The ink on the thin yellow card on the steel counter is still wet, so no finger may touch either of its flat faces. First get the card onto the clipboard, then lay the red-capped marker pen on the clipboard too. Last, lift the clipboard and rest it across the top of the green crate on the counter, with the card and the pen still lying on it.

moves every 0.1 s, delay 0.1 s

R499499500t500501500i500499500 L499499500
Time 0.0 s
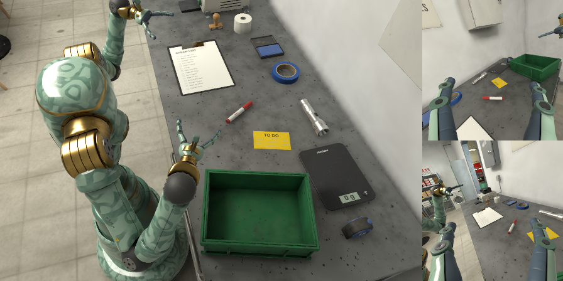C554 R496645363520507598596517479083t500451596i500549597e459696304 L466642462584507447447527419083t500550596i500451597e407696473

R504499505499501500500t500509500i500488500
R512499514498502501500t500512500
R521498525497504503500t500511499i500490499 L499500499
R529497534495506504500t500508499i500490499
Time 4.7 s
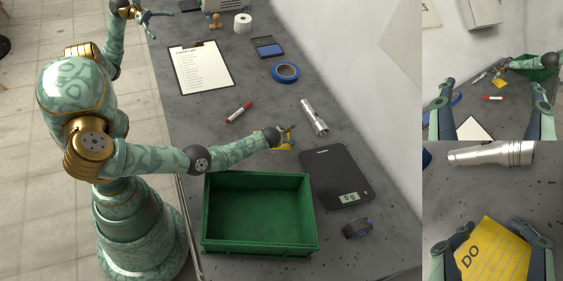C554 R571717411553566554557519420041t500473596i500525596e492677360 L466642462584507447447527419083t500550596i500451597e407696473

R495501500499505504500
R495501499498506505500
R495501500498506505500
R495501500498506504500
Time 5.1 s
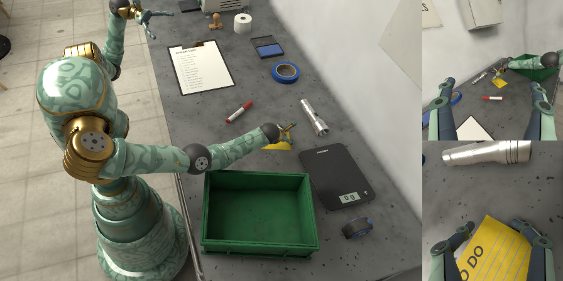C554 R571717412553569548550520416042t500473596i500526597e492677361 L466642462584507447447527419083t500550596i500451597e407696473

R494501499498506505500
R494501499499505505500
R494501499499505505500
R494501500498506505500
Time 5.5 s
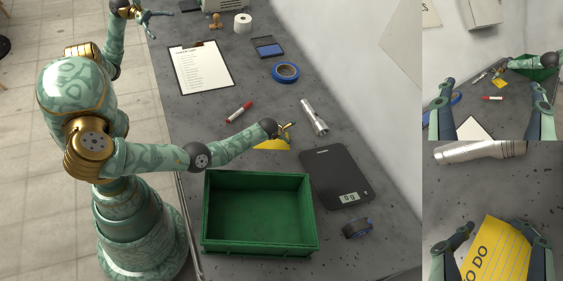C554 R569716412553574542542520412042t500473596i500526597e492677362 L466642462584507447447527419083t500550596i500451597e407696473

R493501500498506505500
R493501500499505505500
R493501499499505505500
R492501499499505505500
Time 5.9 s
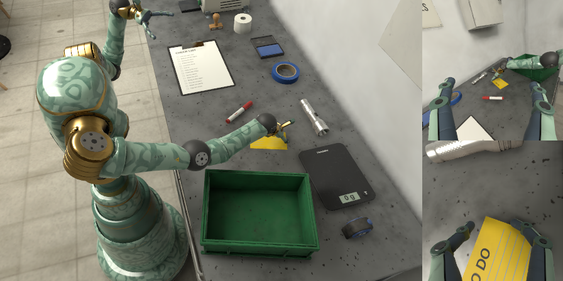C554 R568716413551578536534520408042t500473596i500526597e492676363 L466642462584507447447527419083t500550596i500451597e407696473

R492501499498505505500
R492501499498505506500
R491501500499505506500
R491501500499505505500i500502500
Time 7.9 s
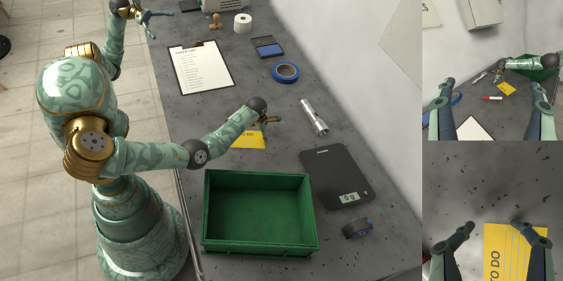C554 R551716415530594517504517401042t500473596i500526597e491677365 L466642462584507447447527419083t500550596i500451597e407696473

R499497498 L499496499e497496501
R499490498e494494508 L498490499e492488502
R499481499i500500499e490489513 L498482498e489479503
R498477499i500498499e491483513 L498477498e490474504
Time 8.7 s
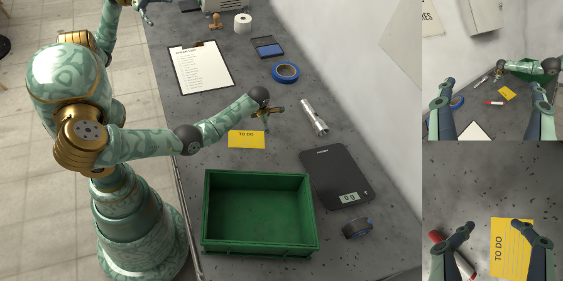C554 R551704414530594517504517401042t500473596i500527597e486669371 L466630462584507447447527419083t500550596i500451597e402683475

hold
R499499498
hold
hold
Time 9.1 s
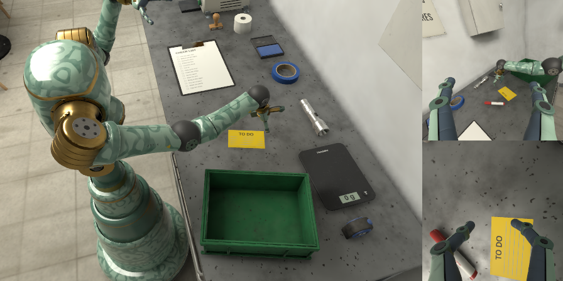C554 R551704415530594517504517401042t500473596i500527597e485667373 L466629462584507447447527419083t500550596i500451597e401681475

R499503496498501498500t500497500i500502500
R500508493496503496500
R501511491494504494500i500502500
R501512490494504494500
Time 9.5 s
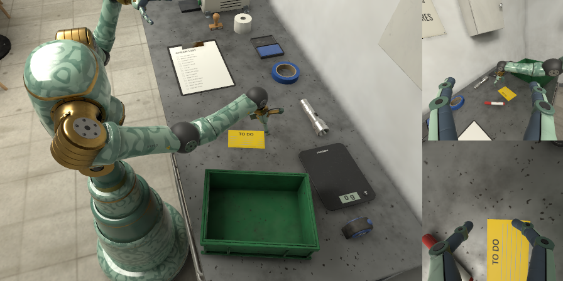C554 R552707413534593512502512401046t500471596i500528597e484668372 L466629462584507447447527419083t500550596i500451597e401681475

R501513490494504494500
R501513491494504494500
R501513493495503495500
R500512494496502497500
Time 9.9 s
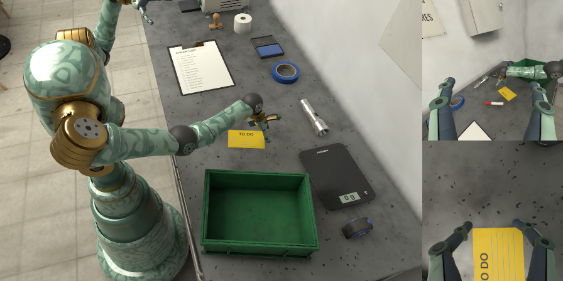C554 R553713409542591501496503400047t500471596i500528597e483671372 L466629462584507447447527419083t500550596i500451597e401681475

R499511496
R499509498
R499505499
hold
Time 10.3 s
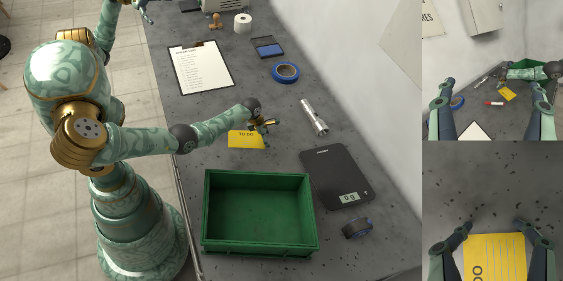C554 R553718408544590498495500400047t500471596i500529596e483671373 L466629462584507447447527419083t500550596i500451597e401681475

R498500498
hold
Ri500500501
hold
R496500498501500502500
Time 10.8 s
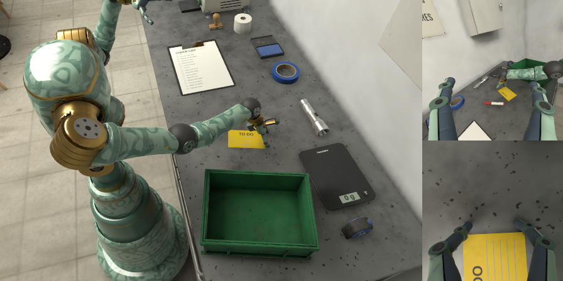C554 R553718408544590498495500400047t500471596i500529596e483671373 L466629462584507447447527419083t500550596i500451597e401681475

R493500499501500504500
R490500499501500507500
R487500499501500508500
R485500499501500510500
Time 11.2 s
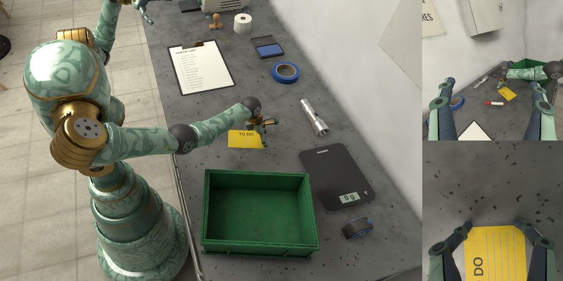C554 R550718409538593499496500400048t500471596i500529597e483671373 L466629462584507447447527419083t500550596i500451597e401681475

R482500499501500511500
R478500499501500512500
R474500499501500512500
R469500500500500510500
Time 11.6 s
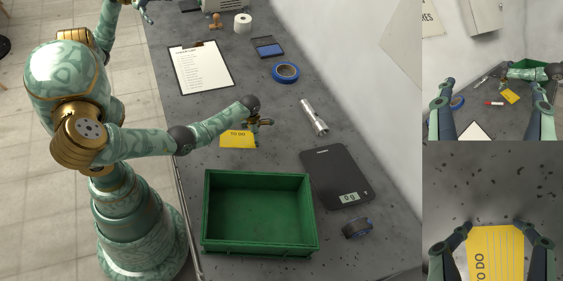C554 R542718409522597499495500400048t500471596i500529597e481673373 L466629462584507447447527419083t500550596i500451597e401681475

R466500500500500507500
R464500500501499504500
R464500500
R465500500
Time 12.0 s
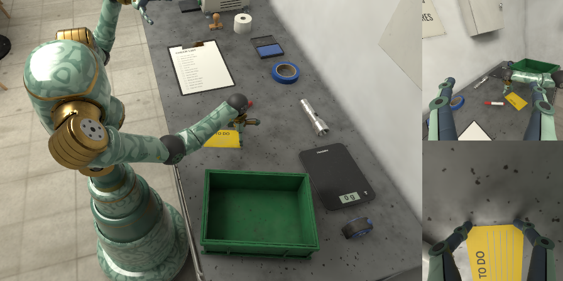C554 R528718410514599500496500400048t500471596i500529597e474682371 L466629462584507447447527419083t500550596i500451597e401681475

R465500500500499500500
R464500500500498500500e478516494
R464500500e479514493
R465500500501498501500
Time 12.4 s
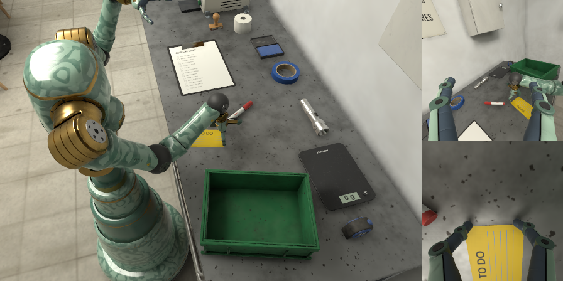C554 R514718410514599500498500400048t500471596i500529597e463690369 L466629462584507447447527419083t500550596i500451597e401681475

R465500500501497501500
R465500500500497500500
R467500500500498500500e483509492
R471500500500498500500e490507489
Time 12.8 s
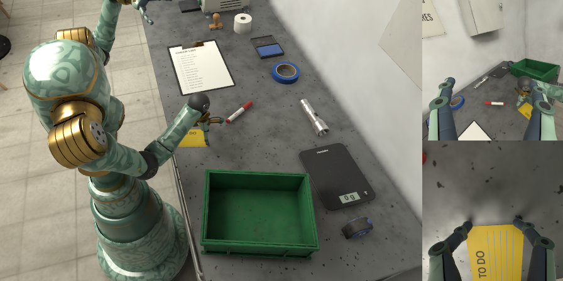C554 R499717411514599500502500400048t500471596i500529597e454695367 L466629462584507447447527419083t500550596i500451597e401681474

R476500499500498500500e492506492
R482500499501498501500
R488500499
R494500499500499500500
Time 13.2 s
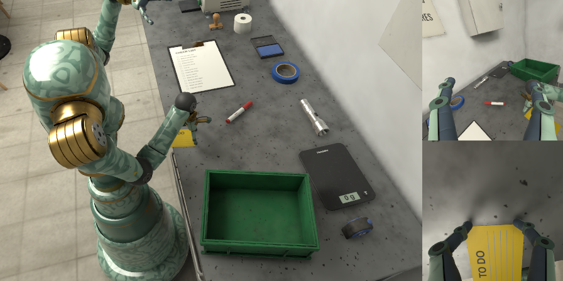C554 R490717411514599501505501400048t500471596i500529597e449698364 L466629462584507447447527419083t500550596i500451597e401681475

hold
R501498499
R503496499
hold
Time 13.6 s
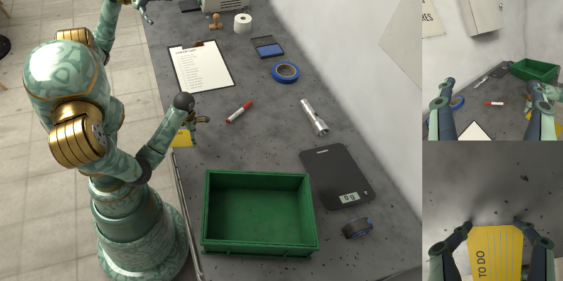C554 R489717411514599501505500400048t500471596i500529597e449698363 L466629462584507447447527419083t500550596i500451597e401681475

hold
hold
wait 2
R501500499
hold
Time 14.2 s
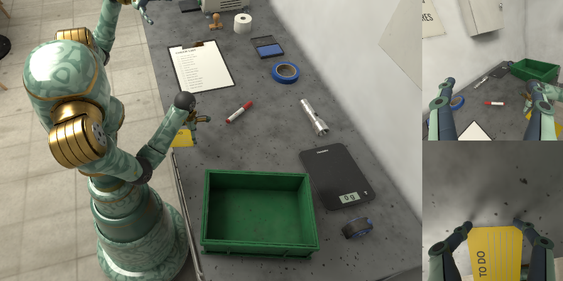C554 R490717411514599501505500400048t500471596i500529597e449698364 L466629462584507447447527419083t500550596i500451597e401681475

hold
hold
Le493496501
Le481490504
Le474485506
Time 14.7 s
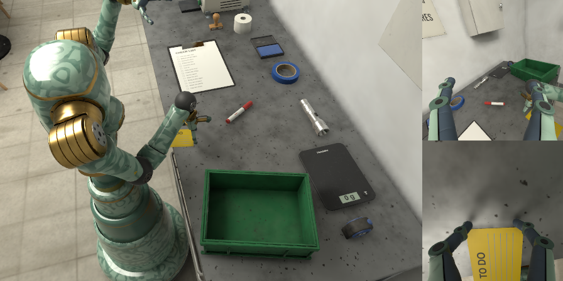C554 R490717412514599501505500400048t500471596i500529597e449698364 L466629462584507447447527419083t500550596i500451597e399680475

Le473482506
Le475480505
Le477480504
Rt500498500i500502500 Le479480504
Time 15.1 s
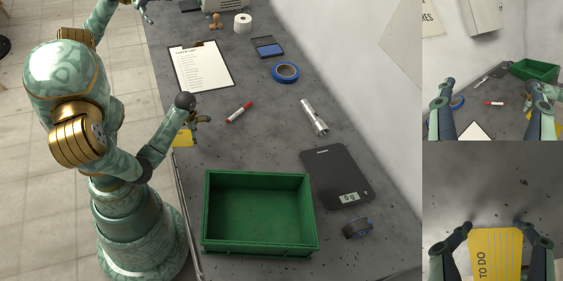C554 R490717412514599501505500400048t500471596i500529597e449698364 L466629462584507447447527419083t500550596i500451597e388673477

R501494498500499498500t500487500i500514500 L505504498500499501500
R503485498501498494500t500482501i500520500 L514512497500497503500
R508476496502495491500 L524521496500496506500
R514469493502493488500t500492499e503498502 L532529495500494508500
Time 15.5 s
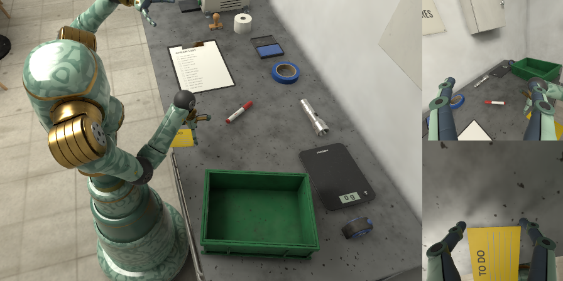C554 R491714411518598502507501400071t500459597i500541598e450698363 L469632462585509449448525418083t500550596i500451597e383667479

R520465487503492488500i500502499e501498504 L536534493500493509500
R525465481505490489500t500498499e509498498 L535537490500492510500
R526467478506490490500e515498492 L531536488500492510500
R523471479506491492500e516497491 L525532486500494508500
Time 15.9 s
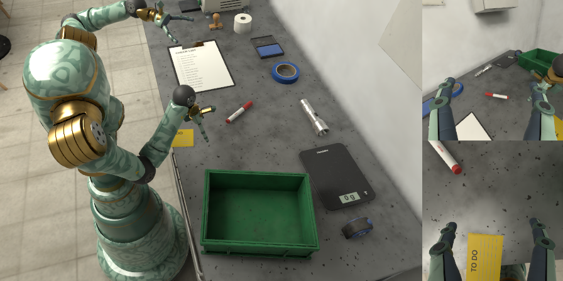C554 R500700406533594510519503402083t500451596i500549597e453697363 L484647459588521457454519413083t500550596i500451597e387656486

R519474480505492493500 L520529485500495507500e526469514
R515478483504493494500 L514524487500495506500e525480509
R510483486503495495500 L508518491500495505500e518491505
R507486487503496495500 L505516492500496505500e514508501
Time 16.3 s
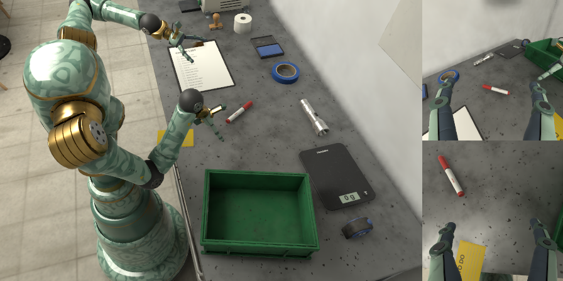C554 R509689398542588521532508406083t500450596i500549597e459696359 L494660454588531464459514410083t500550596i500451597e397643492

R507487487503496496500 L505516491500497505500e511525498
R507487488503496496500 L506516489500497504500e512533495
R509483484503494495500 L506521486500496505500
R512474475505491493500 L506532478500494509500
